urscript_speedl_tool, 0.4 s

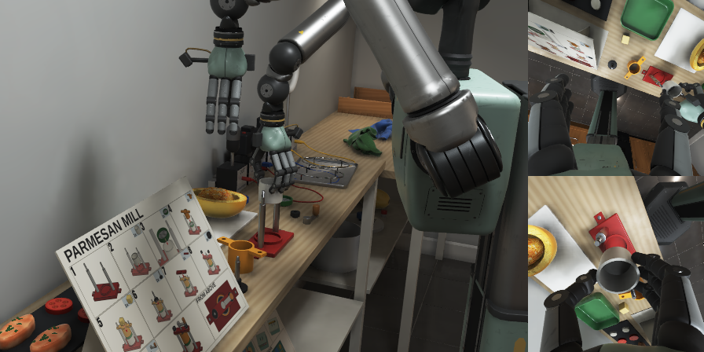R 41 534 1630, 2 100 -2, 69 -3 -72, 53, tips 0 -33 144, 23 30 146, 0 37 147, -23 30 146. L -62 321 1389, 0 100 0, 7 0 100, 126, tips 0 76 145, 23 -74 147, 0 -74 147, -23 -74 147. Base. Camera 697, 1 30 95, 100 -5 0

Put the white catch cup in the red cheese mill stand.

speedl(in_tool([0.000, -0.001, 0.087, 0.00, 0.00, 0.00]), a=5) # right
rq_move(177) # right
set_thumb([0.000, 0.000, 0.000]) # right
set_index([0.000, 0.000, 0.000]) # right
set_middle([0.000, 0.000, 0.000]) # right
set_ring([0.000, 0.000, 0.000]) # right
speedl(in_tool([0.000, 0.000, 0.000, 0.00, 0.00, 0.00]), a=5) # left
rq_move(0) # left
set_thumb([0.000, 0.000, 0.000]) # left
set_index([0.000, 0.000, 0.000]) # left
set_middle([0.000, 0.000, 0.000]) # left
set_ring([0.000, 0.000, 0.000]) # left
set_base([0.000, 0.000, 0.000])
